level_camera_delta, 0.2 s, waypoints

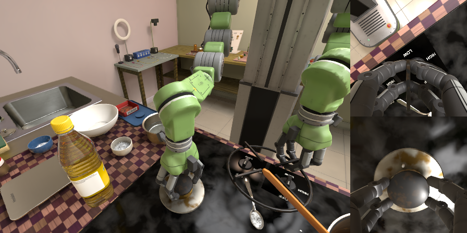R -4 411 275, 0 100 0, 77 0 64, 55, tips 19 -36 147, 18 35 147, -18 33 146, -18 -33 146. L 304 372 302, 4 100 1, 25 0 -97, 0, tips 19 6 146, 18 -9 146, -18 -5 145, -18 5 146. Base. Camera 444, -3 56 83, 100 5 0

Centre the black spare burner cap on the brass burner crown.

R501509500500500500485t500509498i500487497m500488497r500512497 L500499500500500500500t500477486i502533480m500529481r500470479 B500500500
